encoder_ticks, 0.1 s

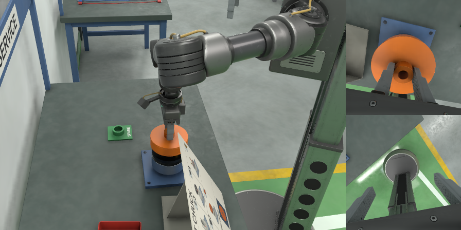R joints 116 14 -73 143 -82 33 -135, 299 -101 410, 0 0 -100, 0 -100 0, 110. L joints 98 54 -121 126 -67 -10 4, 392 350 162, 0 0 -100, 42 -91 0, 33. Torso joints 896. Base. Camera 130 1256 957, 21 -76 -61, -96 -29 3
3366,2209,1222,3677,1116,2428,517,110,3162,2661,677,3483,1281,1935,2093,33,896,0,0,2048

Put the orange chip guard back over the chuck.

3366,2209,1221,3676,1115,2428,515,110,3161,2659,677,3481,1281,1936,2093,52,896,0,0,2048
